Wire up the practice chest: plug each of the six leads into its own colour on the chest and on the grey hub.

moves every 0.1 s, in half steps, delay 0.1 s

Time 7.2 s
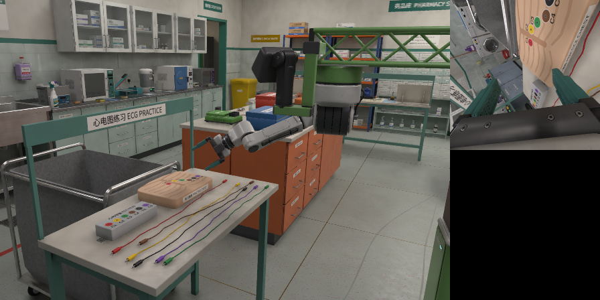C515 R471613620423564505563577490094e594547611

R488558470519506448500
R493542474523506450500
R497528480527508453500
R500514486530508458500
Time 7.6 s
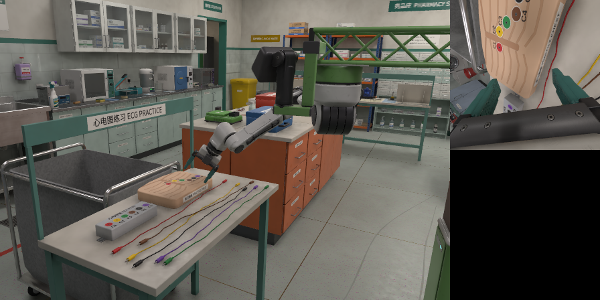C515 R469624615448584516585553496094e577539612

R504500491531508462500
R510490496530510465500
R515486505529516468500
R525486513529522470500
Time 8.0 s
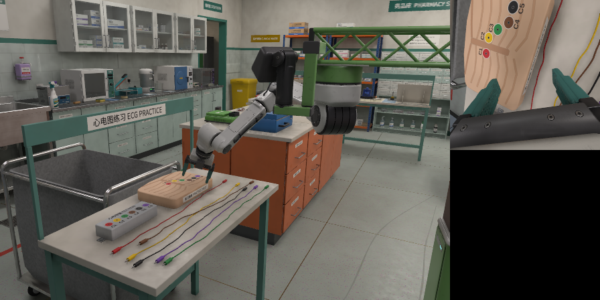C515 R470625613478589540597525498094e553528606

R536488520526526474500
R543488523524530478500
R547490523522532482500
R546490521520530483500
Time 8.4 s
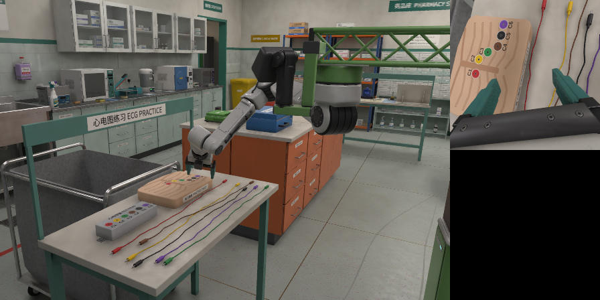C515 R478622617503581558598509482094e544526602

R546490521517528485500
R543490516515526486500
R538490512514524489500
R531488509514520489500
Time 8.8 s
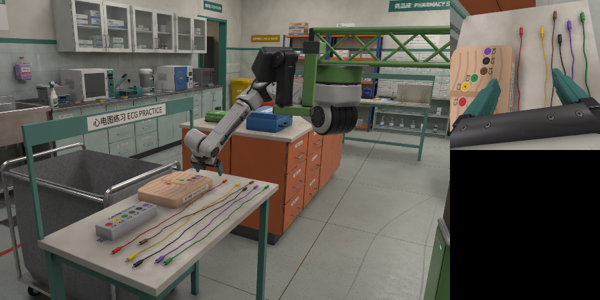C515 R487620621524572565593502463094e540527600

R526490505511516491500
R521492503509512492500
R517494504507508496500
R508494502505504497500
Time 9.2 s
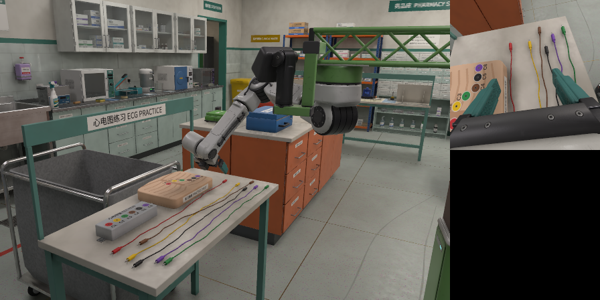C515 R492619622535565567589500453094e538528599

R506496501
hold
R500498500500502500500
hold
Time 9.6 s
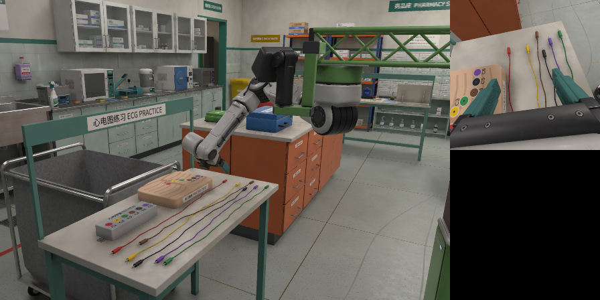C515 R493618622536564567588500452094e538527599

hold
R502504518494496506460e527512516
R501508535489494512460e558518532
R504510545478490521460e581508539
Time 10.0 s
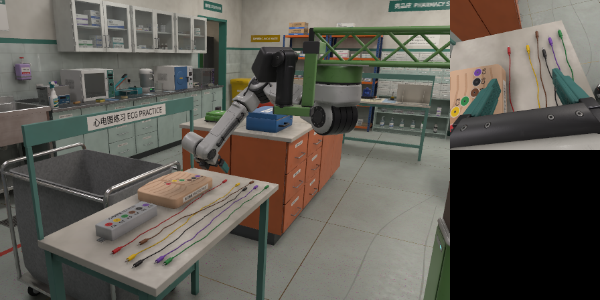C515 R493618623535566567588501453094e539528600

R501508539471484530500
R503508538467482534460
R501508535468482536460
R501510535468482536460
